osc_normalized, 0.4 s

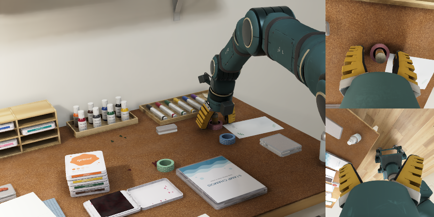R 503 100 250, 0 0 -100, 0 -100 0, 87. L 689 538 20, 25 21 -94, 65 -76 0, 62. Camera -639 235 613, 88 31 -37, 31 -95 -5

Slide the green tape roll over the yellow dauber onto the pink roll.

[0.000, 0.000, 0.000, 0.000, 0.000, 0.000, -1.00, -0.020, 0.004, 0.270, 0.000, 0.000, 0.000, -0.39]
